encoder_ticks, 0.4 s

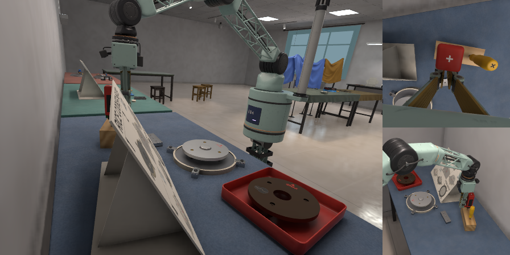R joints -12 61 56 0 63 28, 1039 207 132, 0 0 -100, -28 -96 0, 8. Torso joints 157. Camera 1217 1007 336, -49 -82 -30, -87 49 8
1916,2740,2685,2049,2766,2363,8,157

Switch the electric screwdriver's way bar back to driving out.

1917,2740,2689,2050,2762,2362,0,157
